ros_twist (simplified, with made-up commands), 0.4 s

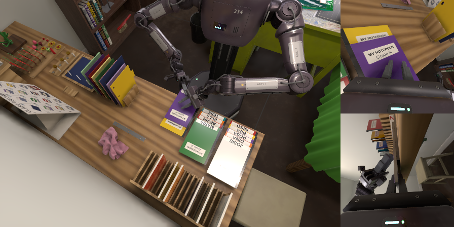R 394 -107 11, 78 63 0, 0 0 -100, 7. L 480 -99 36, 34 -64 -69, -61 -71 36, 24. Base. Camera 929 99 950, -37 -23 -90, -40 92 -8

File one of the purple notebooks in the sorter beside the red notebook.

right_twist: {linear: {x: 0.000, y: 0.000, z: 0.026}, angular: {x: 0.00, y: 0.00, z: 0.00}}
right_gripper: {position: 0.000}
left_twist: {linear: {x: 0.004, y: 0.005, z: 0.062}, angular: {x: -0.01, y: 0.02, z: -0.02}}
left_gripper: {position: 0.024}
cmd_vel: {linear: {x: 0.000, y: 0.000}, angular: {z: 0.000}}
